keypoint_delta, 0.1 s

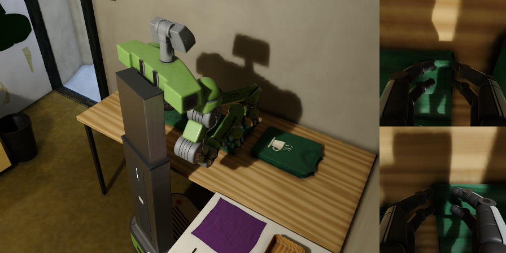R 238 1268 1359, 0 100 0, -82 0 57, 30, tips 18 -23 146, 18 23 147, -18 22 147, -18 -23 147. L 351 1269 1538, 0 100 0, 82 0 -57, 30, tips 18 23 147, 18 -23 146, -18 -23 147, -18 23 146. Base. Camera 1305, 0 64 77, 100 0 0

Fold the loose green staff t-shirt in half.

R505513507497499503505499498t500500500i500500500m500500500r500500500 L500512500504500498497501503t500500500i500500500m500500500r500500500 B500500500
